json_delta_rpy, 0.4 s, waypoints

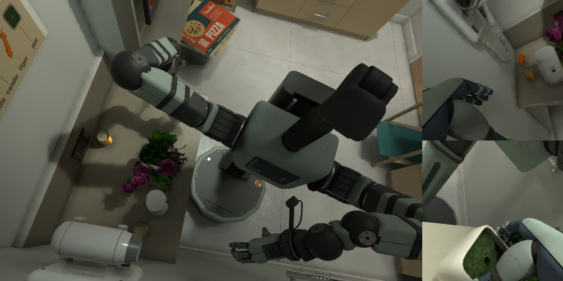R -8 -391 161, 2 0 -100, 53 85 1, 77, tips 12 -7 104, 18 82 105, 3 83 105, -11 83 102. L 339 -2 357, -11 -13 -99, -77 64 0, 81, tips 13 10 103, 18 -89 104, 3 -89 105, -11 -90 102. Base. Camera 391 -196 1007, -37 -2 -93, -42 90 14

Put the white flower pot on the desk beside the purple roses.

{"right": {"position": {"x": 0.0, "y": 8.4, "z": -61.9}, "rotation": {"roll": -0.4, "pitch": 0.0, "yaw": 0.8}, "grip": 0.77, "thumb": {"thumb_x": -0.3, "thumb_y": 32.9, "thumb_z": 2.0}, "index": {"index_x": 0.4, "index_y": -19.9, "index_z": 0.9}, "middle": {"middle_x": 0.2, "middle_y": -13.1, "middle_z": -0.7}, "ring": {"ring_x": 0.0, "ring_y": -5.3, "ring_z": 0.8}}, "left": {"position": {"x": 0.2, "y": 0.9, "z": -0.4}, "rotation": {"roll": -0.1, "pitch": 0.0, "yaw": 0.0}}, "base": {"forward": -0.2, "left": 0.0, "turn_left": 0.0}}
